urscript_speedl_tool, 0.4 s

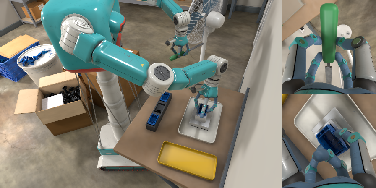R 221 722 567, -18 94 -30, 37 35 86, 71, tips 0 -102 103, 24 0 126, 0 -17 79, -21 0 125. L 164 689 963, 0 100 -1, -96 1 29, 33, tips 0 23 122, 24 0 122, 0 -24 122, -23 0 122. Base. Camera 813, -7 72 69, 99 10 0

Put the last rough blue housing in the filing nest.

speedl(in_tool([0.009, 0.015, 0.013, 0.18, -0.07, 0.04]), a=5) # right
rq_move(110) # right
set_thumb([0.000, 0.000, 0.000]) # right
set_index([0.000, 0.000, 0.000]) # right
set_middle([0.000, 0.000, 0.000]) # right
set_ring([0.000, 0.000, 0.000]) # right
speedl(in_tool([0.000, 0.000, 0.000, 0.00, 0.00, 0.00]), a=5) # left
rq_move(218) # left
set_thumb([0.000, 0.000, 0.000]) # left
set_index([0.000, 0.000, 0.000]) # left
set_middle([0.000, 0.000, 0.000]) # left
set_ring([0.000, 0.000, 0.000]) # left
set_base([0.000, 0.000, 0.000])
